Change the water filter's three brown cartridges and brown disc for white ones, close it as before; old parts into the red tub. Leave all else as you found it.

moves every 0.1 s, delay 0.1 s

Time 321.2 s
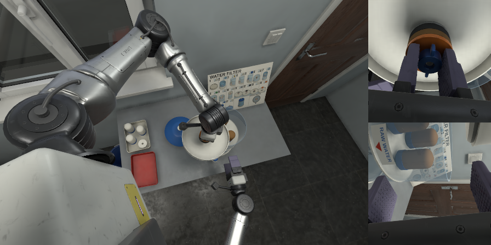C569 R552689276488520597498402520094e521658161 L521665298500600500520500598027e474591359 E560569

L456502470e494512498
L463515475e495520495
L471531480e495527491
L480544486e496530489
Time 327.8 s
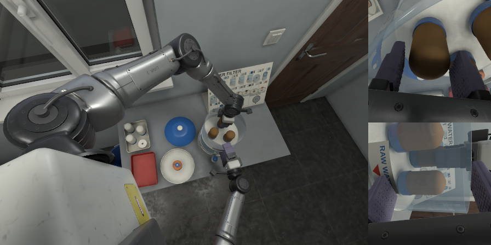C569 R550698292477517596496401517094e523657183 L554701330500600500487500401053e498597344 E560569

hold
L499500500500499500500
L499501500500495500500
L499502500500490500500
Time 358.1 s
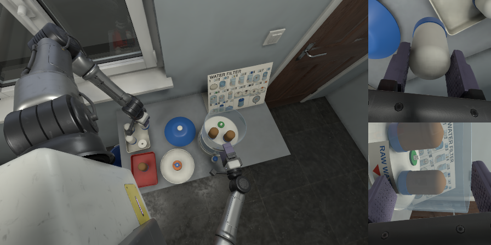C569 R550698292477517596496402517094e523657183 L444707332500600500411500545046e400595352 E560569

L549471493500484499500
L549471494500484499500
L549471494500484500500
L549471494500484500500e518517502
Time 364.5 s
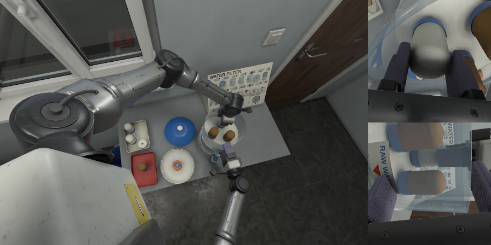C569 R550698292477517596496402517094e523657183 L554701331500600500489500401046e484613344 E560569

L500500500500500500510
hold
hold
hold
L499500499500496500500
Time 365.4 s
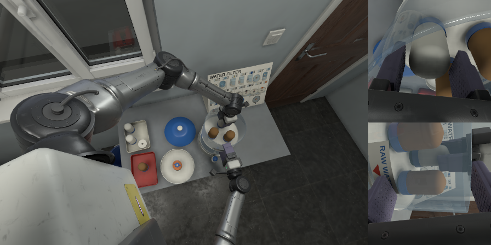C569 R550698292477517596496402517094e523657183 L554700331500600500534500406056e483615344 E560569

L500500500500439500500
L499501499500439501500
L499501500500440500500
L499501499500440500500
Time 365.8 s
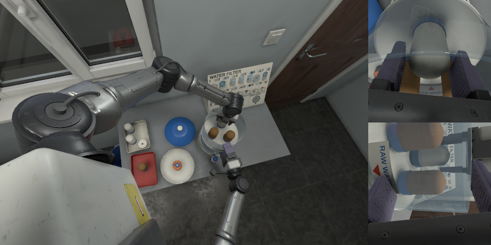C569 R550698292477517596496402517094e523657183 L554700330500600500595500469056e482618342 E560569

L499500500500439500500
L500500499500439500500e497507496
L500501499500440500500
L500500500500440500500
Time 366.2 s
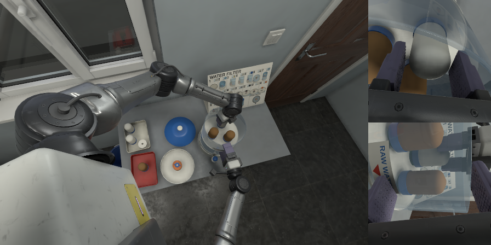C569 R550698292477517596496402517094e523657183 L554700331500600500583500555056e479622340 E560569

L499501499500440500500
L500500499500439500500
L500500499500440500500
L499501500500440500500e496510494
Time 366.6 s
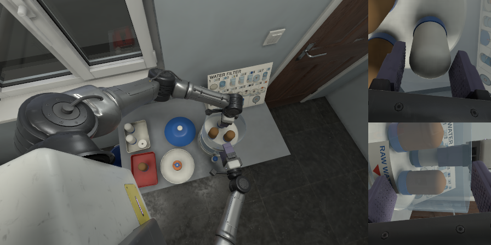C569 R550698292477517596496402517094e523657183 L554700331500600500508500600056e477627337 E560569

L499501499500440500500
L500500499500439500500
L500500499500439500500
L499501500500440500500
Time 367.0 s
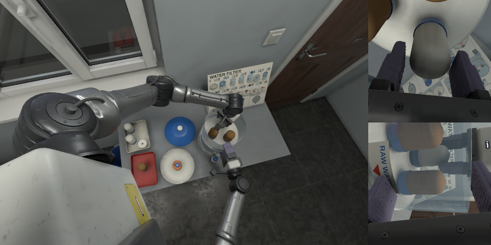C569 R550698292477517596496402517094e523657183 L554700330500600500427500568056e475631334 E560569

L499501500500440500500e497510489
L500500500500440500500
L500500500500440500500
L499501498500439500500
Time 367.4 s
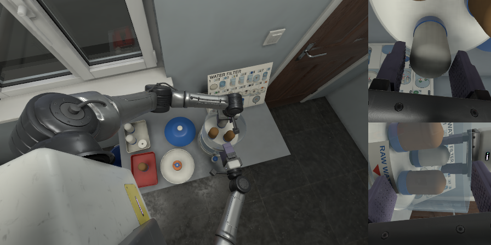C569 R550698292477517596496402517094e523657183 L554700331500600500401500486056e474636329 E560569

L499501499500440500500e499512485
L500500500500440500500
L500500500500440500500
L500500499500444500479e502514474
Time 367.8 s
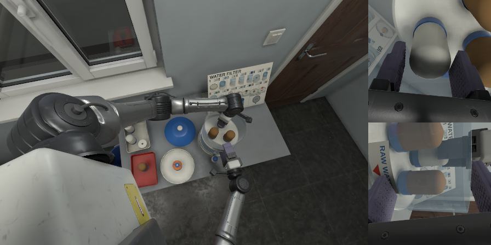C569 R550698292477517596496402517094e523657183 L554700331500600500450500414056e474642322 E560569

L499501499501465500500
L499501499501486501500
hold
hold
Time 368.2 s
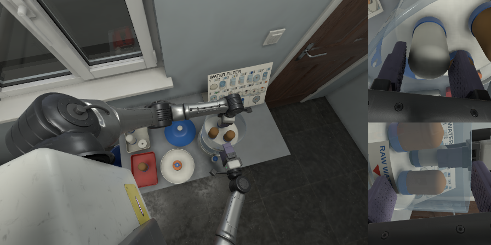C569 R550698292477517596496402517094e523657183 L554700331500600500491500400050e474646314 E560569

hold
L499501500500505500500
L499501500500526500500
L500501499500548500500
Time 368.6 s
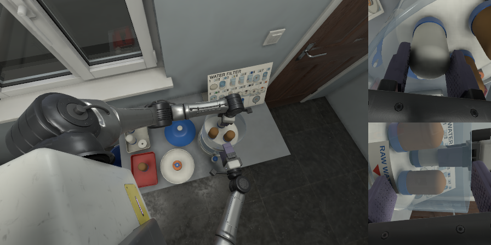C569 R550698292477517596496402517094e523657183 L554700331500600500483500401046e474646315 E560569

L500501499500558500500
L499501500500560500500
L499501500500561500500
L500501500500561500500e501487519
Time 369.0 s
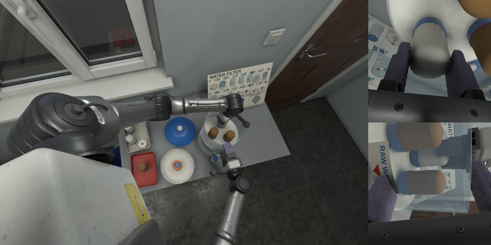C569 R550698292477517596496402517094e523657183 L554700331500600500415500447046e474642321 E560569

L500501500500560500500
L500500500500561500500
L500500500500561500500
L500500500500560500500
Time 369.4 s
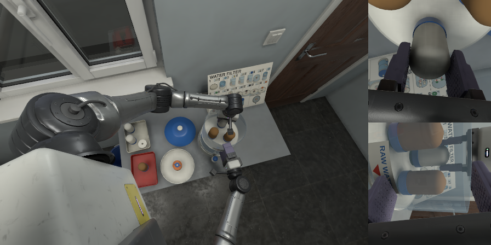C569 R550698292477517596496402517094e523657183 L554700331500600500406500534046e474636329 E560569

L500500500500560500500e504486514
L500500500500561500500
L500500500500561500500
L500500500500561500500
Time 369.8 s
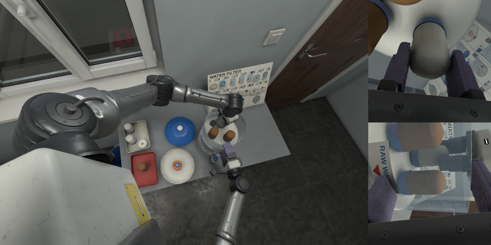C569 R550698292477517596496402517094e523657183 L554700331500600500469500595046e475631334 E560569

L500500499500560500500
L500500499500560500500
L500500499500560500500
L500500499500561500500e506487508
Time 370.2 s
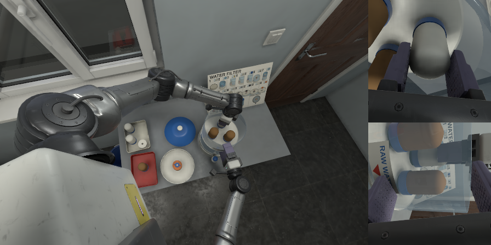C569 R550698292477517596496402517094e523657183 L554700331500600500554500584046e477627338 E560569

L500500499500561500500
L500500499500560500500
L500500499500560500500
L500500499500561500500
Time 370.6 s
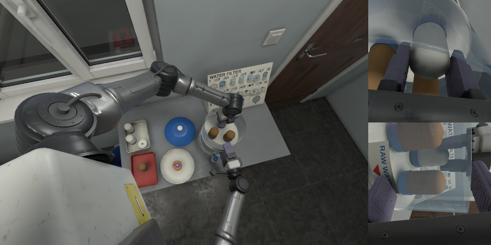C569 R550698292477517596496402517094e523657183 L554701331500600500600500510046e480622340 E560569

L500500499500561500500
L500500499500561500500
L499500499500561500500e506489505
L499500499500560500500
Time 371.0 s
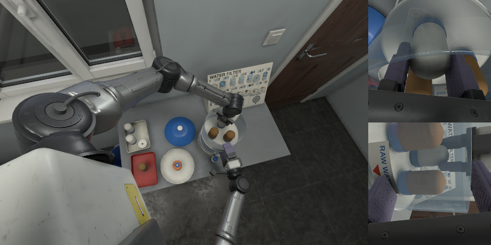C569 R550698292477517596496402517094e523657183 L554701331500600500569500428046e482618342 E560569

L499500499500560500500
L499500499500556500500
L499500499500536500500
L499500500500513500500
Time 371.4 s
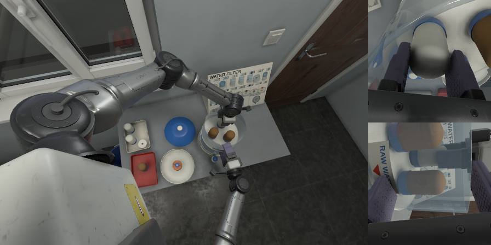C569 R550698292477517596496402517094e523657183 L554701331500600500494500400046e484615344 E560569

hold
L499500500500500500500
hold
L499500500500500500510
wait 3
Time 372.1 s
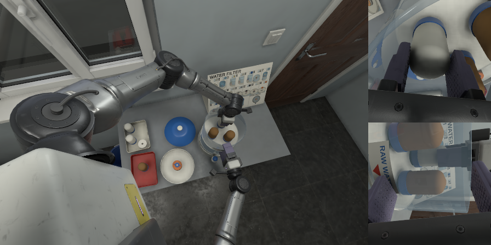C569 R550698292477517596496402517094e523657183 L554701331500600500489500401046e484614344 E560569

hold
L500500499
L500500499500496500500
L500501499500475500500
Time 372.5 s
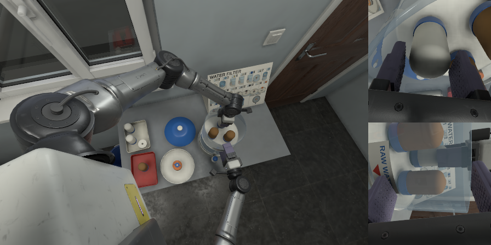C569 R550698292477517596496402517094e523657183 L554701331500600500489500401056e484614344 E560569

L499501499500453500500
L500500499500442500500e496506498
L499500500500440500500
L500500500500440500500
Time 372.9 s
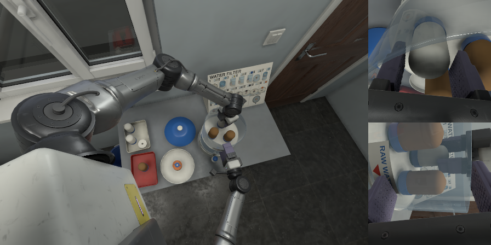C569 R550698292477517596496402517094e523657183 L554700331500600500555500416056e483616343 E560569

L499501500500439500500
L500501499500439500500
L500501499500440500500e496507496
L500500499500440500500
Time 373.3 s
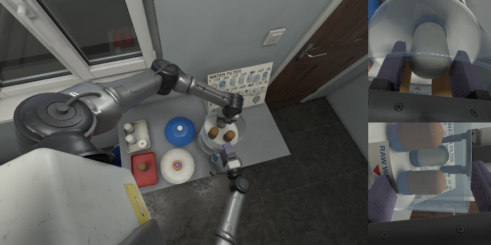C569 R550698292477517596496402517094e523657183 L554701331500600500600500491056e480620341 E560569

L499500499500439500500
L499501499500440500500
L500501499500440500500
L500500500500440500500
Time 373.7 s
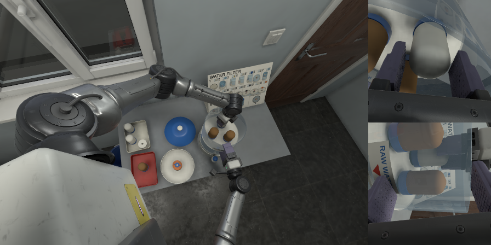C569 R550698292477517596496402517094e523657183 L554701331500600500569500572056e478624339 E560569

L499500500500439500500e496509494
L499501500500439500500
L500500499500440500500
L499501499500440500500
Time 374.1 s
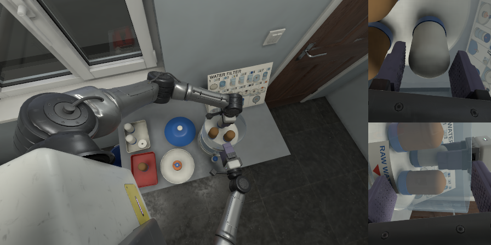C569 R550698292477517596496402517094e523657183 L554701331500600500486500599056e476629336 E560569

L500501499500439500500
L499501500500439500500e497510490
L499500499500440500500
L500500500500440500500
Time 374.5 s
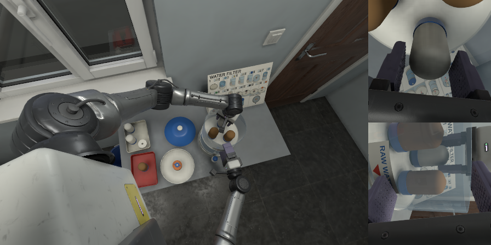C569 R550698292477517596496402517094e523657183 L554701331500600500413500550056e475634331 E560569

L500501499500440500500
L500500499500440500500
L499500500500440500500e499511486
L499500500500440500500
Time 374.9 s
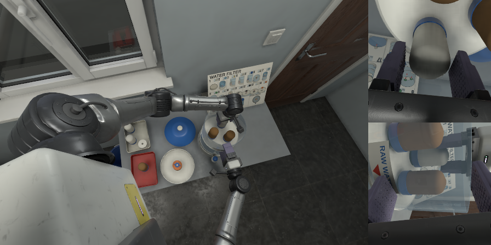C569 R550698292477517596496402517094e523657183 L554701331500600500407500464056e474639325 E560569

L499501499500439500500
L500501499500440500500
L500501499500444500479
L499500500500464501500
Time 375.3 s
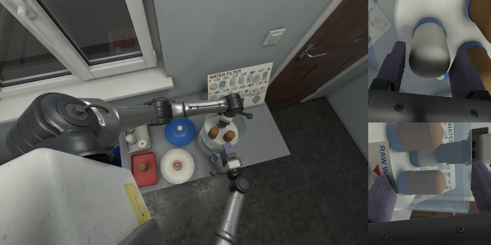C569 R550698292477517596496402517094e523657183 L554701331500600500470500405056e474644317 E560569

hold
L500500500501498500500
hold
hold
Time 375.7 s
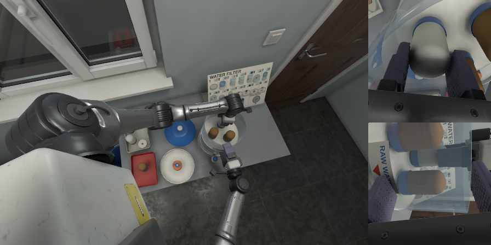C569 R550698292477517596496402517094e523657183 L554701331500600500491500400046e474646313 E560569

L500501500500505500500
L500501499500526500500
L500501499500548500500
L500501500500558500500
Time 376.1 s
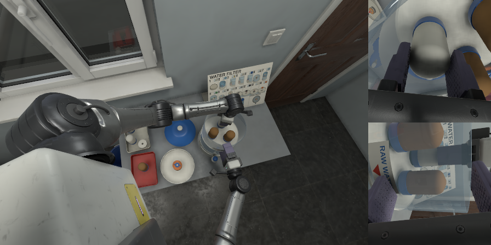C569 R550698292477517596496402517094e523657183 L554701331500600500466500406046e474645315 E560569

L500501499500560500500
L500501499500561500500e499487521
L500501499500560500500
L500501499500560500500
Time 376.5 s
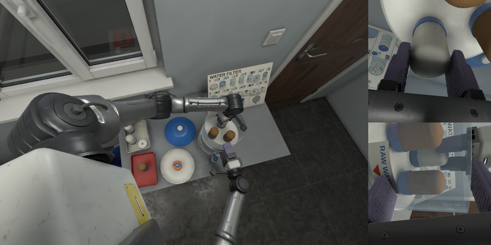C569 R550698292477517596496401517094e523657183 L554701331500600500405500468046e474641323 E560569

L500501499500560500500
L500501499500561500500
L500501499500561500500
L500501499500561500500e503486514
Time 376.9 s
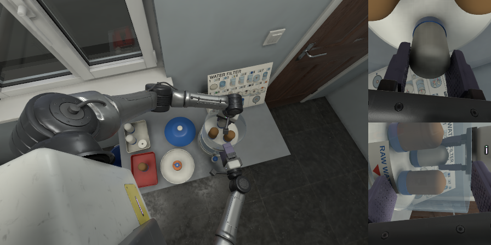C569 R550698292477517596496402517094e523657183 L554701331500600500416500554046e474636329 E560569

L500501499500560500500
L499501499500560500500
L499501499500560500500
L500501499500561500500
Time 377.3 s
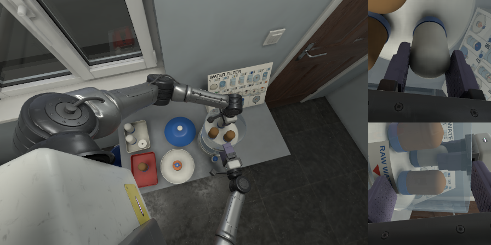C569 R550698292477517596496402517094e523657183 L554701331500600500490500599046e476630335 E560569

L500501499500561500500
L499501499500560500500
L499501500500561500500e506487509
L499501500500560500500
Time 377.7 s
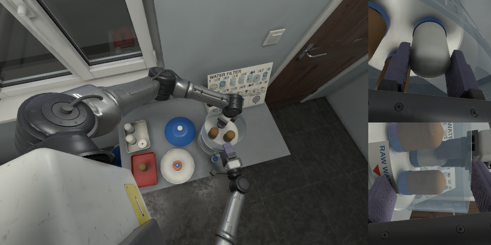C569 R550698292477517596496402517094e523657183 L554701331500600500572500570046e478626338 E560569

L500501500500560500500
L500501500500561500500
L500501499500560500500
L500501500500560500500
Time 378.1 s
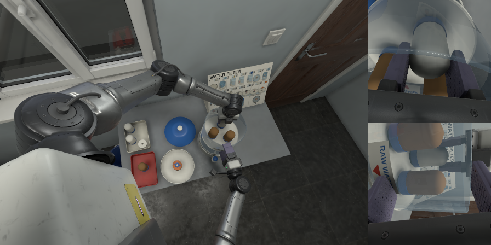C569 R550698292477517596496402517094e523657183 L554701331500600500599500487046e480621341 E560569

L499502500500561500500
L499502500500561500500
L500502500500560500500e507490504
L500502499500561500500
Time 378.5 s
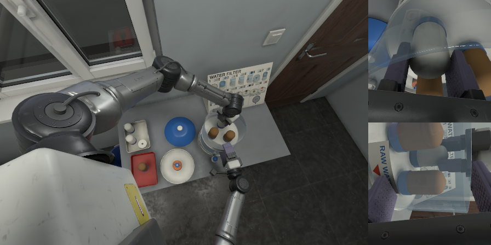C569 R550698292477517596496402517094e523657183 L554701331500600500552500414046e482618342 E560569

L500502499500557500500
L500502499500536500500
L499502499500514500500
L497502500
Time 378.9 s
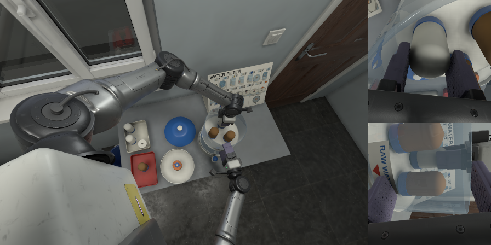C569 R550698293477517596496402517094e523657183 L554701330500600500492500400047e484614343 E560569

hold
L498502500500503500514
hold
hold
hold
